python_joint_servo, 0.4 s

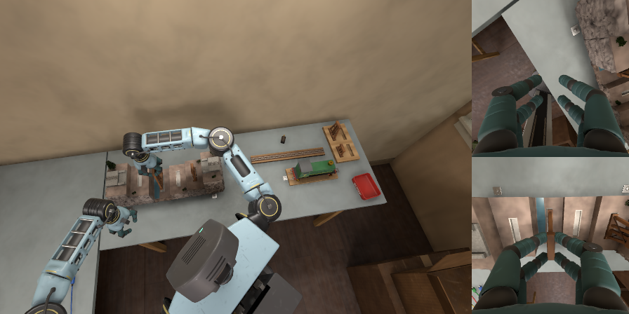R joints 104 21 -98 71 -77 92 0, 550 -100 1041, -1 -1 -100, -65 -76 1, 6, tips 19 -10 130, 19 12 130, -19 12 130, -19 -10 130. L joints 130 28 -128 102 -57 70 -13, 460 114 1026, 0 0 -100, 36 -93 0, 24, tips 19 20 131, 19 -20 131, -19 -20 131, -19 20 131. Torso joints 700. Base. Camera 14 -10 1986, 29 -35 -89, -76 -65 0
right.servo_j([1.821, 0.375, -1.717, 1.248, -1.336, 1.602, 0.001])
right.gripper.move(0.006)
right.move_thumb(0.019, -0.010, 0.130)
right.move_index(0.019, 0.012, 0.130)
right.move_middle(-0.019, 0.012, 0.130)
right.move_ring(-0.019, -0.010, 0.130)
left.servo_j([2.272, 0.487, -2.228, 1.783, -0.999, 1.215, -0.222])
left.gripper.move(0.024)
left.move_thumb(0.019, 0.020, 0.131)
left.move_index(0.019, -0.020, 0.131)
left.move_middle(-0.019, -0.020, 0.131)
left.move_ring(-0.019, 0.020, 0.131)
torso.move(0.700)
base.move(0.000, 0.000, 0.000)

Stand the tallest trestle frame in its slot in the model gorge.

right.servo_j([1.808, 0.380, -1.722, 1.260, -1.345, 1.586, 0.007])
right.gripper.move(0.000)
right.move_thumb(0.019, 0.004, 0.124)
right.move_index(0.019, -0.012, 0.117)
right.move_middle(-0.019, -0.012, 0.117)
right.move_ring(-0.019, 0.012, 0.118)
left.move_middle(-0.019, -0.021, 0.131)
